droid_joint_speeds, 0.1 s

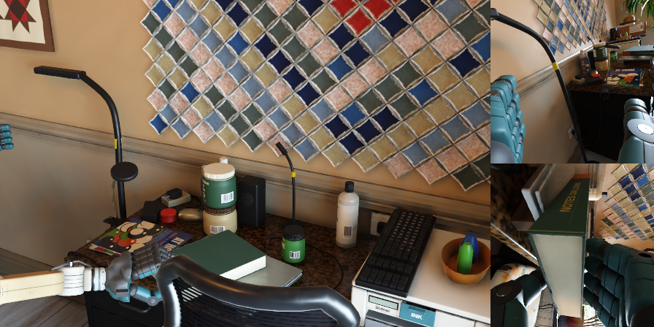R joints -24 19 91 -84 -40 115, 367 -590 861, 69 -71 -14, 10 -10 99, 40, tips 0 -36 181, 43 29 184, 14 29 184, -14 29 184, -43 29 184. L joints 18 39 50 128 -78 -25, 587 354 995, 52 -85 -7, -85 -49 -21, 156, tips 0 97 180, 43 -93 183, 14 -93 183, -14 -93 183, -43 -93 183. Torso joints 621. Camera -656 -1390 1716, 81 45 -38, 48 -88 -1

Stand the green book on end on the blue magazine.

[-0.10, 0.17, 0.51, 0.93, -0.06, -0.93, 0.85, 0.000, 0.035, -0.015, 0.000, -0.010, -0.006, 0.000, -0.010, -0.006, 0.000, -0.010, -0.006, 0.000, -0.010, -0.006, -0.01, 0.00, 0.01, 0.01, 0.00, 0.00, 0.00, 0.000, 0.000, 0.000, 0.000, 0.000, 0.000, 0.000, 0.000, 0.000, 0.000, 0.000, 0.000, 0.000, 0.000, 0.000, 0.001]
